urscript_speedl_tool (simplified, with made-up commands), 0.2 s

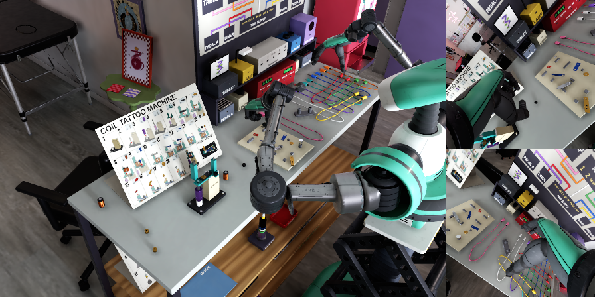R 403 752 1379, 0 100 0, -85 0 53, 96, tips 15 -12 123, 21 106 124, 4 106 125, -13 107 122, -28 104 102. L 129 846 1127, 0 100 -1, 55 0 -83, 14, tips 17 -26 106, 17 -68 107, 7 -43 74, -10 -40 66, -21 -39 60. Base. Camera 1950, 0 65 76, 100 0 0

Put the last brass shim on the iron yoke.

right: speedl(in_tool([0.000, 0.000, 0.000, 0.00, 0.00, 0.00]), a=5)
right: rq_move(0)
right: set_thumb([0.000, 0.000, 0.000])
right: set_index([0.000, 0.000, 0.000])
right: set_middle([0.000, 0.000, 0.000])
right: set_ring([0.000, 0.000, 0.000])
right: set_little([0.000, 0.000, 0.000])
left: speedl(in_tool([0.120, -0.026, -0.001, 0.01, 0.04, 0.73]), a=5)
left: rq_move(217)
left: set_thumb([0.000, 0.000, 0.000])
left: set_index([0.000, 0.000, 0.000])
left: set_middle([0.000, 0.000, 0.000])
left: set_ring([0.000, 0.000, 0.000])
left: set_little([0.000, 0.000, 0.000])
set_base([0.000, 0.000, 0.00])
